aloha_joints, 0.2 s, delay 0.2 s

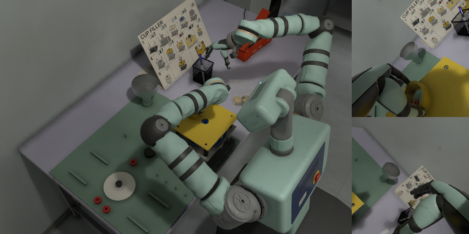R joints 150 93 -105 123 -111 89 -147, 475 -240 1096, 0 0 -100, 100 0 0, 81, tips 13 -10 103, 18 89 104, 3 90 105. L joints 128 32 -85 108 108 -101 137, 461 -73 974, -1 -1 -100, -100 0 1, 32, tips 10 -8 104, 11 -69 105, 5 -38 52. Torso joints 151. Base. Camera -29 643 1993, 40 -49 -78, -78 -62 -1
[2.233, 0.567, -1.481, 1.890, 1.887, -1.765, 2.393, 0.40, 0.010, -0.008, 0.104, 0.011, -0.069, 0.105, 0.005, -0.038, 0.052, 2.622, 1.615, -1.827, 2.146, -1.944, 1.559, -2.559, 1.00, 0.013, -0.010, 0.103, 0.018, 0.089, 0.104, 0.003, 0.090, 0.105, 0.151, 0.000, 0.000, 0.000]

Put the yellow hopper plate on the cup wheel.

[2.216, 0.559, -1.491, 1.892, 1.866, -1.755, 2.399, 0.22, 0.012, -0.041, 0.096, 0.016, -0.035, 0.096, 0.005, -0.038, 0.052, 2.622, 1.615, -1.827, 2.146, -1.944, 1.559, -2.559, 1.00, 0.013, -0.010, 0.103, 0.018, 0.089, 0.104, 0.003, 0.090, 0.105, 0.151, 0.000, 0.000, 0.000]
